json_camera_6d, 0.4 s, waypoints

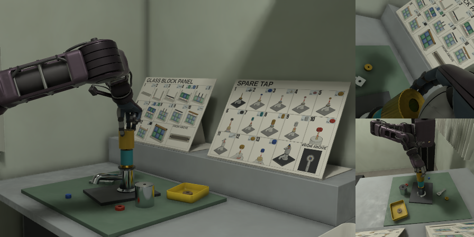R -161 41 1296, -1 99 11, 32 -10 94, 42, tips 12 12 104, 20 66 105, 5 66 105, -9 35 47, -18 35 43. Camera 1202, 1 -99 -11
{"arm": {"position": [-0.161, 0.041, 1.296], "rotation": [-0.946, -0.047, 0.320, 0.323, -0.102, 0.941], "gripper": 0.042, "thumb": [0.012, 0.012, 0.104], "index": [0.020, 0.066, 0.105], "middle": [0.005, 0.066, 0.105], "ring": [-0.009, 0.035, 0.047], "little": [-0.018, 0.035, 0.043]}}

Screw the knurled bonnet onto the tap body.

{"arm": {"position": [-0.161, 0.078, 1.300], "rotation": [-0.946, -0.047, 0.320, 0.323, -0.104, 0.941], "gripper": 0.027, "thumb": [0.014, 0.034, 0.100], "index": [0.019, 0.054, 0.104], "middle": [0.005, 0.054, 0.102], "ring": [-0.009, 0.035, 0.047], "little": [-0.018, 0.035, 0.042]}}
